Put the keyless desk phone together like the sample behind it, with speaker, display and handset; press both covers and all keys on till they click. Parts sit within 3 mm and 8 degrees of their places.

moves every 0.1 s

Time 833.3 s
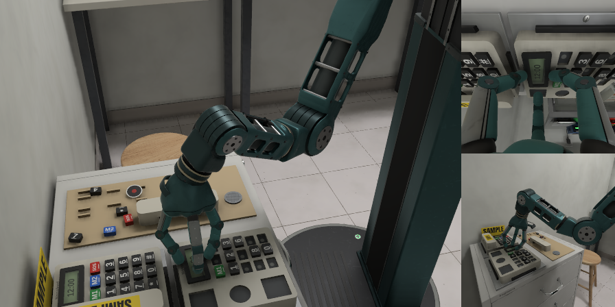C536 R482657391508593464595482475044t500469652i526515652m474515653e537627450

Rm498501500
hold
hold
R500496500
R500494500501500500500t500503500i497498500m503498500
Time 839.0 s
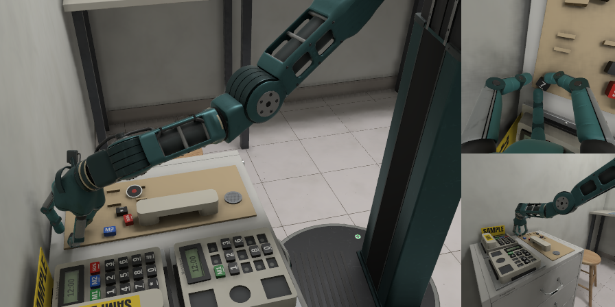C536 R418665416466594504593534490025t500479652i518510652m482510652e510604446

hold
hold
hold
Rt500505500i496498500m504498500
hold
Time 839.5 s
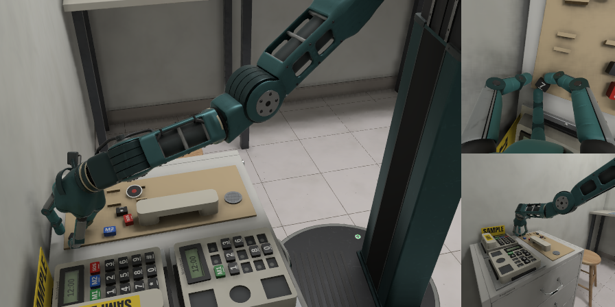C536 R418666416466594504593534490024t500480652i517510652m483510652e509604446

Rt500505500i496498500m504498500
Rt500501500i499500500m501500500
Rt500503498i495497497m505497497
Rt500504497i493496496m507496496
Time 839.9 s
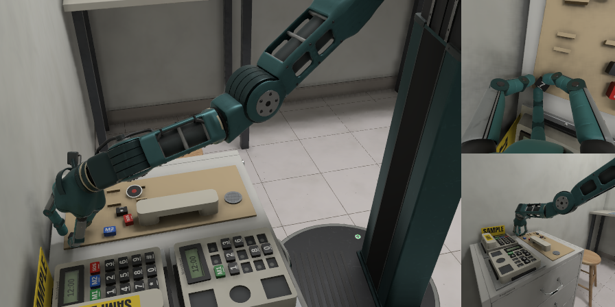C536 R418666416466594504593534490017t500485652i515509652m485509652e509604446

Rt500503498
hold
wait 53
R500492500
R502482499499502500500
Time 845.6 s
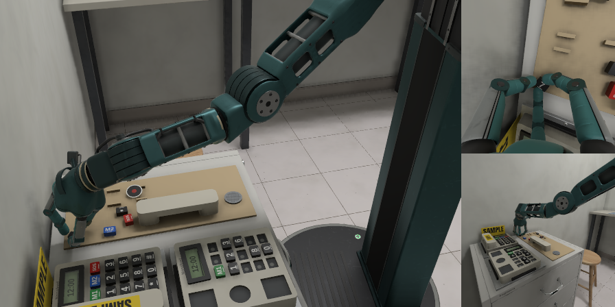C536 R418664416466594504593534490014t500488650i515508652m485508652e510604446

R508472498495510499500
R515467497491519498500
R521474495489526497500
R524487494488530497500
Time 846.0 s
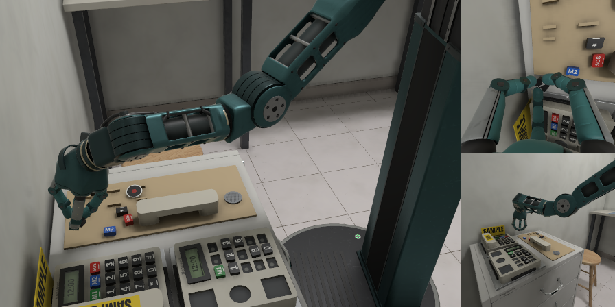C536 R424653414469595501588529463014t500488650i515508652m485508652e512606444

R524495494488531496500
R524498494488531496500
R524499494489532496500
R523499494489532495500
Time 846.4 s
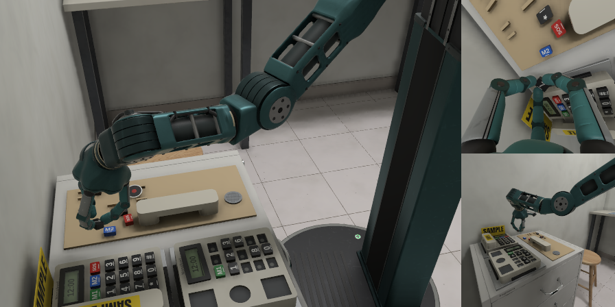C536 R435651411473596497561515422014t500488650i515508652m485508652e514604439

R522499493488531495500
R520498491487530496500
R513496485485528498500
R504493478481527501500
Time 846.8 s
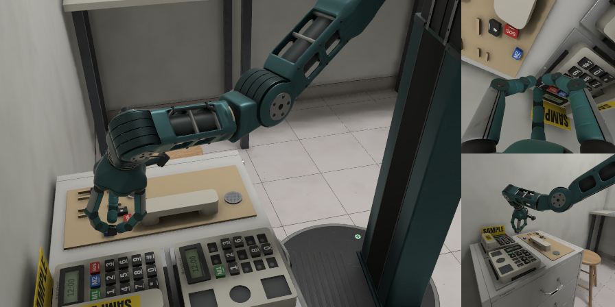C536 R443650406474596489520494402014t500488650i515508652m485508652e513601437

R498491474478525502500
R496491474477524502500
R496491475477524501500
R498491477477524500500
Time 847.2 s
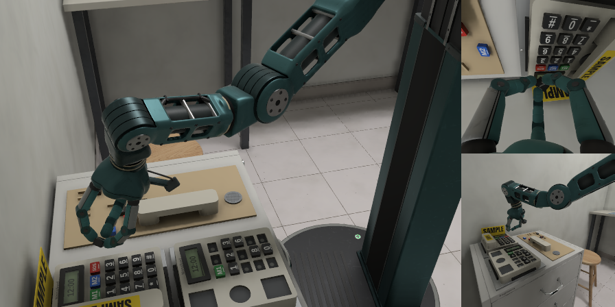C536 R441646394462587470484462409014t500488650i515508652m485508652e512599436

R501492480477524498500
R503494483478524495500
R506495485479525492500
R509496487480525490500
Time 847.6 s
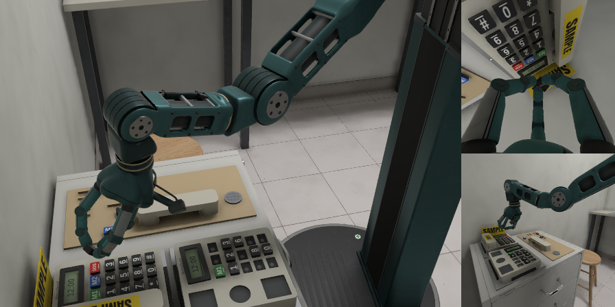C536 R443643385453578458451438439014t500488650i515508652m485508652e512601438

R512496489481524488500
R515497490482524485500
R518498491483524483500
R520498493485523482500
